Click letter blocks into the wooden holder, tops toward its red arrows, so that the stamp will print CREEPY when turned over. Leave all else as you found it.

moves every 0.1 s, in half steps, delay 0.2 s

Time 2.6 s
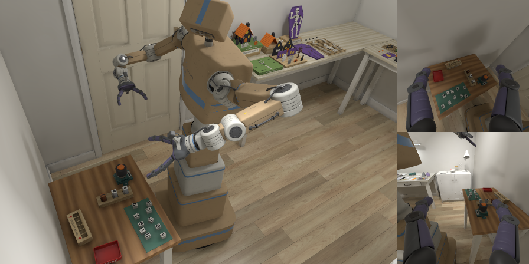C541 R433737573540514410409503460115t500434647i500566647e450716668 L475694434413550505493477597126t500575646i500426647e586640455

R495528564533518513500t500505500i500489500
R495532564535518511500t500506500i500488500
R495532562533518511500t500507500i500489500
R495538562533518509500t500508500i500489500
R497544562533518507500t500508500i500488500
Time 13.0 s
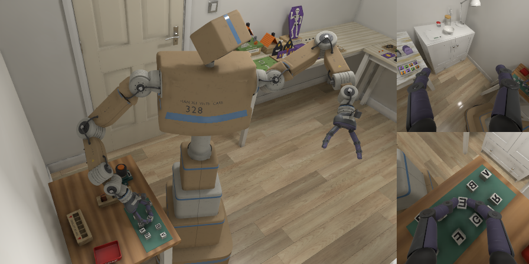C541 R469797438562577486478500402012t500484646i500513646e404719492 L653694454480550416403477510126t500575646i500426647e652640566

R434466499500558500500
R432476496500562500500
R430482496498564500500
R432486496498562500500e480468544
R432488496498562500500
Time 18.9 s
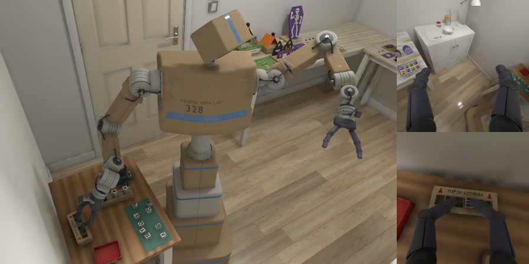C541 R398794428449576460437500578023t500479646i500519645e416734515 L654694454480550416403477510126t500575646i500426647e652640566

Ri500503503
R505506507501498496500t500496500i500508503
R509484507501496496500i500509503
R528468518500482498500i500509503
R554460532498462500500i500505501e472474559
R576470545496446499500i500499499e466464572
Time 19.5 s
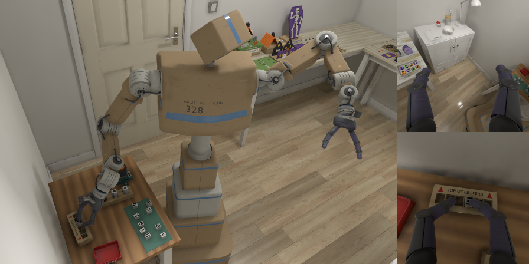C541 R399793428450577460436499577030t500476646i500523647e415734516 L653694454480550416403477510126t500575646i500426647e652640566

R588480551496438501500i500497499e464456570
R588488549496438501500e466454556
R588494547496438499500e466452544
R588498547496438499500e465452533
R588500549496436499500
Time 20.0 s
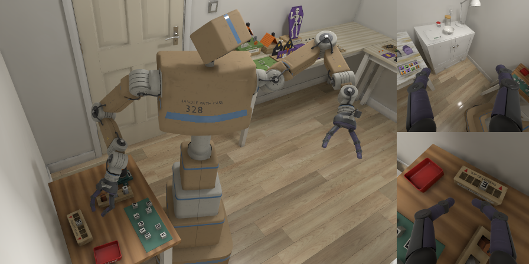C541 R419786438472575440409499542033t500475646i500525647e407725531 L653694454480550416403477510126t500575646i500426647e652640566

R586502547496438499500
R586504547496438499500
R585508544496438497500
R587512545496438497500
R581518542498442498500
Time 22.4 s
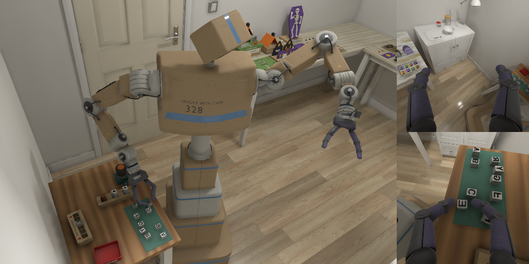C541 R465798461545571445423500436032t500475646i500524647e399717531 L653694454480550416403477510126t500575646i500426647e652640566

R500510500
hold
R498500502
hold
hold
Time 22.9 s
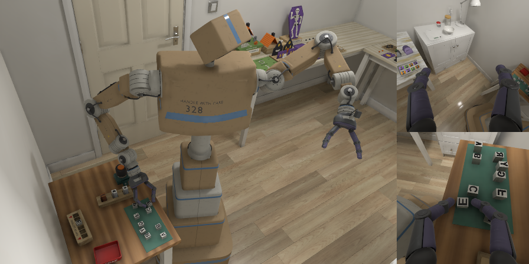C541 R465802461545571446423500436032t500475646i500524647e401719531 L653694454480550416403477510126t500575646i500426647e652640566

Rt500504500i500494500
hold
Rt500504500i500494500
Rt500504500i500494499
Rt500504500i500494499
Rt500504500i500495500
Rt500503499i500495498
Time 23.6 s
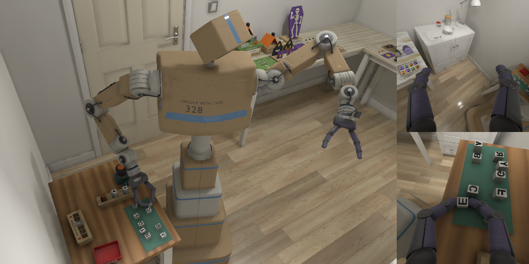C541 R465802461545571446423500436021t500480646i500518647e401719531 L653694454480550416403477510126t500575646i500426647e652640566

Rt500508497i500487495
Rt500513495i500480491
Rt500513494i500480491
R498494500t500514494i500479491
R498480500
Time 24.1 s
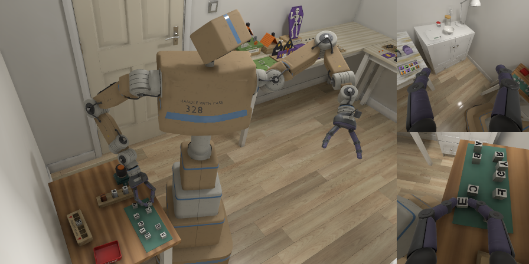C541 R465802461545571446423500436017t500482646i500515646e401719531 L653694454480550416403477510126t500575646i500426647e652640566

R494462499
R475448488
R449444475500502500500
R425450461500504500500e448428454
R410462453500504500500
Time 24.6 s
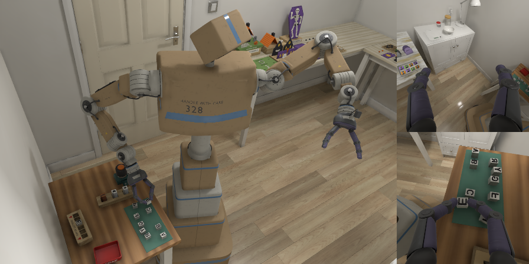C541 R463795460545571446423500436016t500482645i500515646e397714530 L653694454480550416403477510126t500575646i500426647e652640566

R402474450500504500500
R400482450500504500500
R400486450500504500500
R400490450498506500500
R398494449
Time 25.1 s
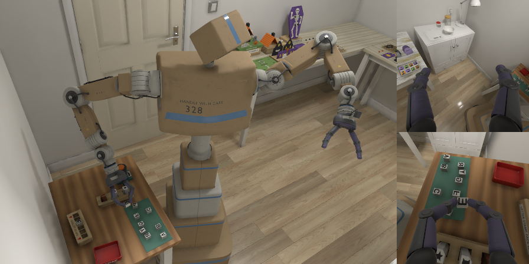C541 R440786448543571445421500439016t500482645i500515646e386696518 L653694454480550416403477510126t500575646i500426647e652640566

R398496449500504502500
R400500450500506502500
R402506450500506500500
R413510457500504500500
R426514463500504502500
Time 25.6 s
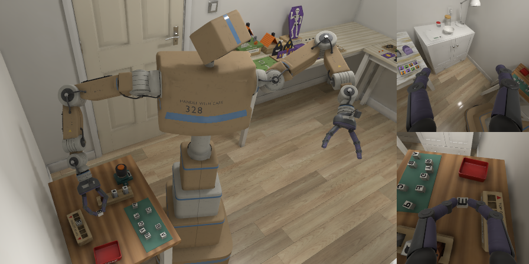C541 R414785434541571443419500442016t500482645i500515646e385692512 L653694454480550416403477510126t500575646i500426647e652640566

R449520477
R472524486
R487516494
R496508499
hold
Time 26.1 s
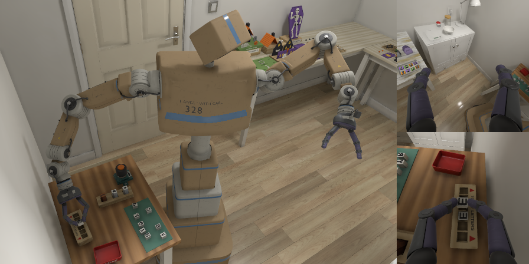C541 R398790425540571442417500444016t500482645i500515646e389701506 L653694454480550416403477510126t500575646i500426647e652640566

hold
hold
hold
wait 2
R501496504
hold
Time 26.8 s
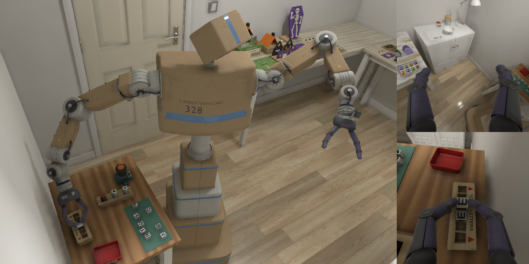C541 R397791425539571442417500444016t500482645i500515646e390703505 L653694454480550416403477510126t500575646i500426647e652640566

hold
hold
R502504502500502498500
R501510504
R501514504
R500514502
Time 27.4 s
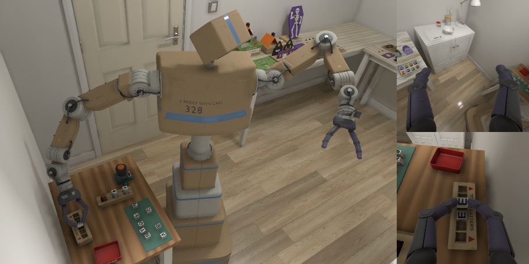C541 R397792425539571441417500444016t500482645i500515646e390703505 L653694454480550416403477510126t500575646i500426647e652640566

R500512502
R502508502
R502504502
R500504502
hold
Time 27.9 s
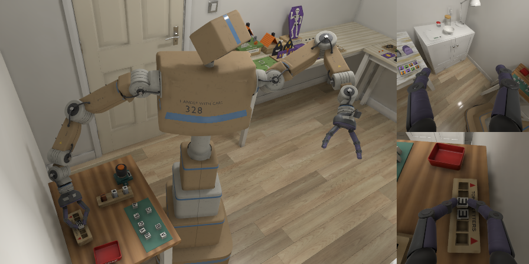C541 R398796426540571441417501444016t500482645i500515646e391706504 L653694454480550416403477510126t500575646i500426647e652640566

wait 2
Rt500507498i500489496
Rt500499500i500499500
Rt500498500i500502500
Rt500496500i500504500
Rt500494500i500506499
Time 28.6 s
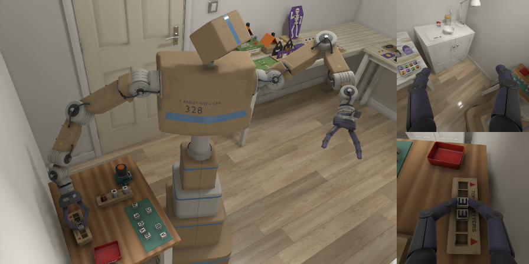C541 R398796426539571441417500445018t500482645i500517647e392707504 L653694454480550416403477510126t500575646i500426647e652640566

Rt500496500i500507499
Ri500505500
Ri500502501
R500490502t500499501
R500478502i500499500
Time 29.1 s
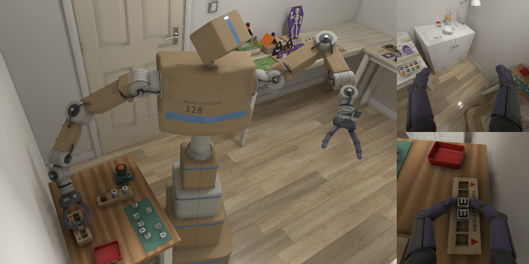C541 R398796426540571441417501445031t500476645i500525646e392707504 L653694454480550416403477510126t500575646i500426647e652640566

R503472506
R510476514
R516486518
R519494521
R514504516
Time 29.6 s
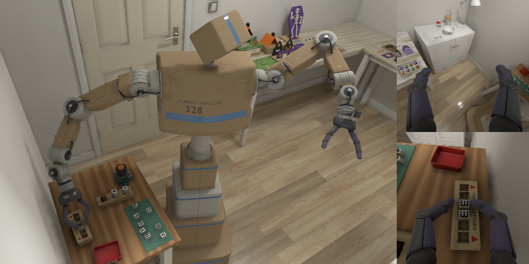C541 R399792427539571441417500445032t500475646i500524646e390703507 L653694454480550416403477510126t500575646i500426647e652640566

R505514509
R499522504
R498524502
R499524506
Ri500504503
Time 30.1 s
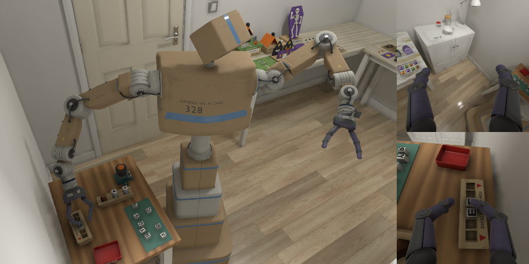C541 R401794429539570441417500445030t500475646i500522645e390704509 L653694454480550416403477510126t500575646i500426647e652640566

R503522508i500505504
Ri500506505
Ri500507505
Ri500508506
R503508508t500503499i500503503
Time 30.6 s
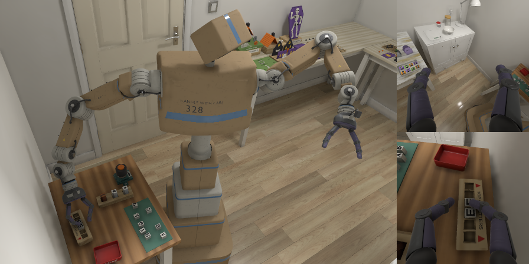C541 R400794429539569439417498445028t500475646i500520644e390705508 L653694454480550416403477510126t500575646i500426647e652640566

R507486509506498497500t500508497i500496500
R525472512505484497500t500513496i500486496
R554462516500464498500t500499501i500501501
R577468527500448500500
R585476528500442500500
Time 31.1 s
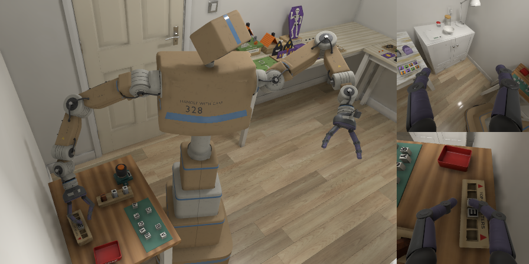C541 R403792430542570442419500441017t500483644i500517645e388702509 L653694454480550416403477510126t500575646i500426647e652640566

R585484528502440498500
R585488526502440498500i500501500
R591492527500438500500
R589496527500440500500
R591500529500438500500
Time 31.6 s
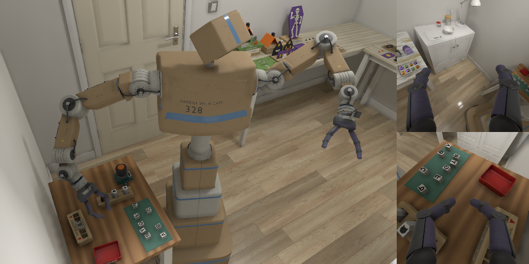C541 R425787437564571470457500410027t500478646i500522647e389698501 L653694454480550416403477510126t500575646i500426647e652640566

R591502527500438500500
R591504527500440500500
R593508527502440500500
R585512524502444500500
R576518521500450500500e569516423
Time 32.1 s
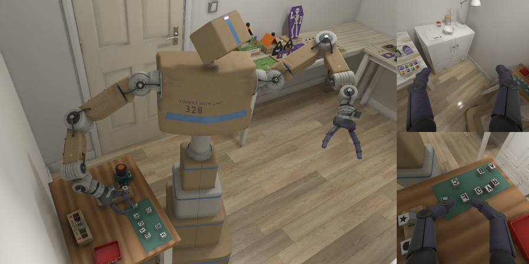C541 R448788445571571506510499401027t500478646i500522647e397705485 L653694454480550416403477510126t500575646i500426647e652640566

R556524518500462500500e561508440
R535526513500476500500e549508456
R517522506500488500500
R506514503
hold
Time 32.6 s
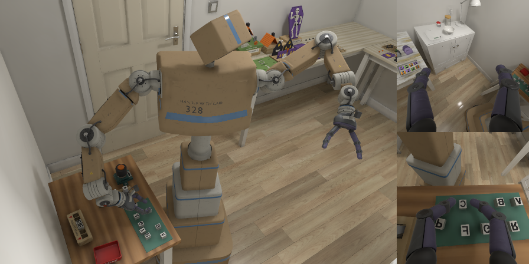C541 R465794451563570533547500412027t500478646i500522647e413709469 L653694454480550416403477510126t500575646i500426647e652640566

hold
R498498502
hold
hold
hold
R498508502500498502500
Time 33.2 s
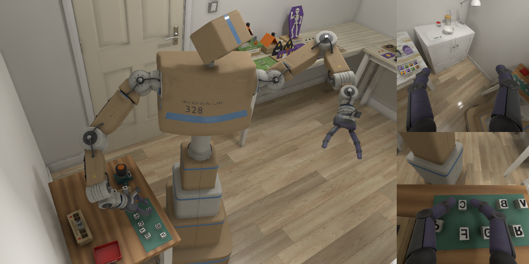C541 R466796451562570534549500413027t500478646i500522647e415710467 L653694454480550416403477510126t500575646i500426647e652640566

R496516501500496502500
R498522502500496500500
R498522502
R498516502
R498508502
hold
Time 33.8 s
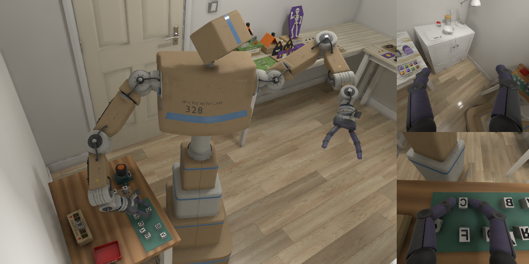C541 R465800451561571536551500414027t500478646i500522647e420712465 L653694454480550416403477510126t500575646i500426647e652640566

hold
hold
Rt500506500i500494500
R500498502
Rt500506500
Rt500506500i500494500
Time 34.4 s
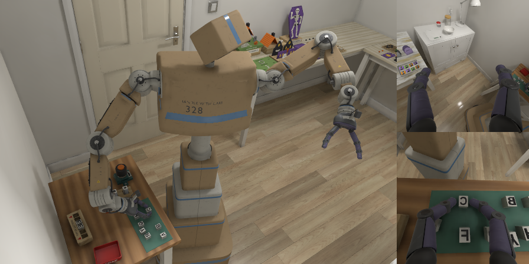C541 R465801451561571536551500414022t500481646i500519647e421713465 L653694454480550416403477510126t500575646i500426647e652640566

Rt500506500i500494500
Rt500504498i500494497
Rt500508496i500486494
Rt500513493i500479490
R500488502t500514493
R500472502t500514494i500479491
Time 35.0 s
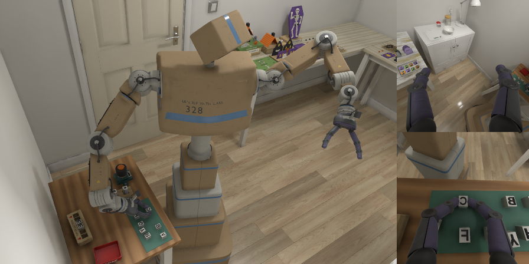C541 R465802451561571536551500414013t500485646i500515647e421713465 L653694454480550416403477510126t500575646i500426647e652640566

R490458503500510500500i500478490
R473452502500530500500
R457456502500546500500
R447464501500554500500
R446474498500558498500
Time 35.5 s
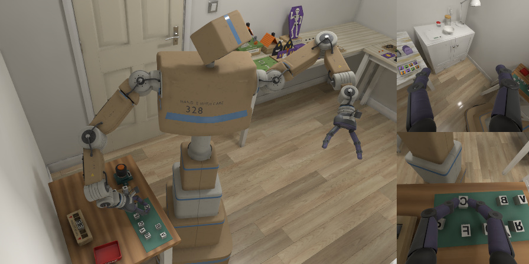C541 R464795451564571530542500409012t500486646i500515646e411710471 L653694454480550416403477510126t500575646i500426647e652640566

R446480496498560498500
R448484497498562498500
R448486499498560498500
R447488501498562498500
R450490499498560500500
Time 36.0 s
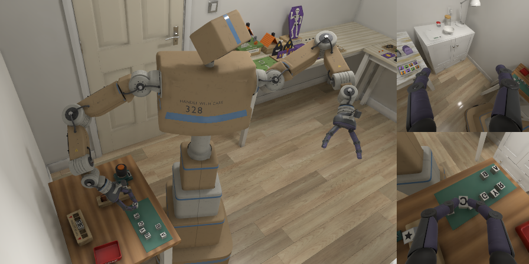C541 R450788449570571495493500400012t500486646i500515646e392701494 L653694454480550416403477510126t500575646i500426647e652640566

R450490499498562500500
R452492497498560500500
R450494499498562500500
R450494499498562500500
R450496499498560500500
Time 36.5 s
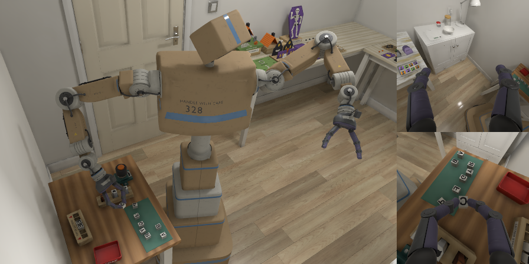C541 R437786447557571460443500418012t500486646i500515646e385688505 L653694454480550416403477510126t500575646i500426647e652640566

R452498497498560500500
R450498497498562500500
R452498497500560500500
R452498497500560500500e503518508
R452498495500560502500e505524509
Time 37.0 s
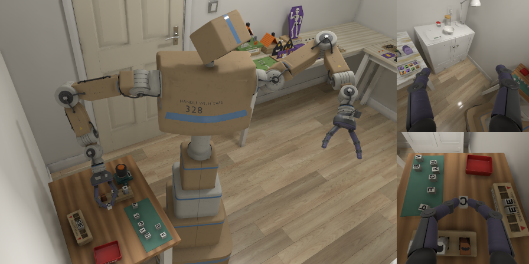C541 R424785445528571435409500460012t500486646i500515646e384686507 L653694454480550416403477510126t500575646i500426647e652640566

R454498494498560502500e506532513
R454500494500560502500
R454502494500560500500
R452502493500560500500
R455502492500558502500e517552523
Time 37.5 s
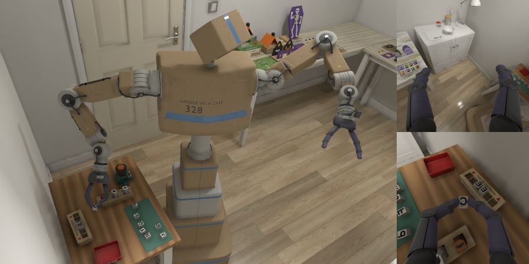C541 R410785443491571430401500512012t500486646i500515646e385691510 L653694454480550416403477510126t500575646i500426647e652640566

R453504491500560502500e527570540
R451506491500562502500e540586546
R449508493500560502500e555596538
R455512492500552502500e560590521
R468520496500538500500e552570501
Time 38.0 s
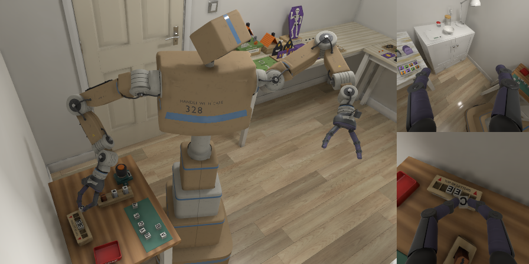C541 R397786441456571444421500562012t500486646i500515646e391707517 L653694454480550416403477510126t500575646i500426647e652640566

R480518495500524500500e536544491
R490512499e521524493
Re510510499
hold
hold
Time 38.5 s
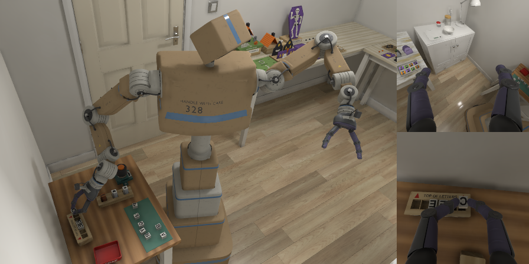C541 R389791440441571461444500583012t500486646i500515646e402723519 L653694454480550416403477510126t500575646i500426647e652640566

hold
R500506500498504500500
R502512498498508500500e516518490
R504516499e519522493
R502514500e518518499
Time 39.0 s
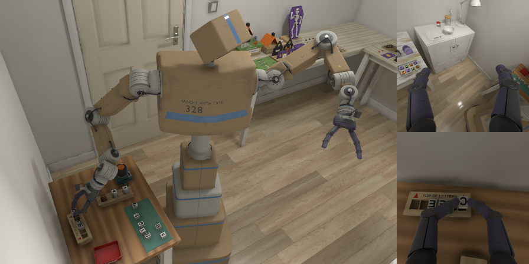C541 R389792440440570461445500584012t500486646i500515646e403723519 L653694454480550416403477510126t500575646i500426647e652640566

R500512502e516514502
R498510502e516512504
R500508502e514510504
R498504502e512508504
hold
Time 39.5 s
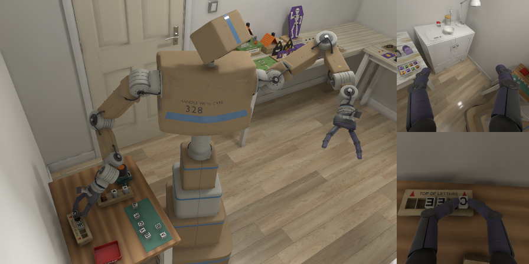C541 R390796439440570462447500585012t500486646i500515646e408728519 L653694454480550416403477510126t500575646i500426647e652640566

hold
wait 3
R498500500
hold
hold
hold
